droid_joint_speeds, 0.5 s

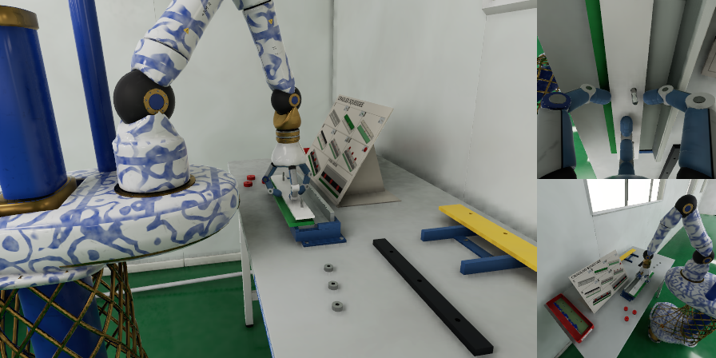R joints -30 32 -5 130 4 17 53, 374 145 54, 2 -2 -100, 86 -52 2, 43, tips 0 -32 133, 28 17 133, -21 12 130. Torso joints 576. Base. Camera 165 -772 406, 16 94 -30, 98 -18 -4

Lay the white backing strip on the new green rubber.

[0.01, 0.03, 0.01, 0.00, 0.00, -0.03, -0.01, 0.81, 0.000, 0.000, 0.000, 0.001, -0.003, 0.002, 0.000, 0.000, 0.000, 0.000, 0.000, 0.000, 0.000]
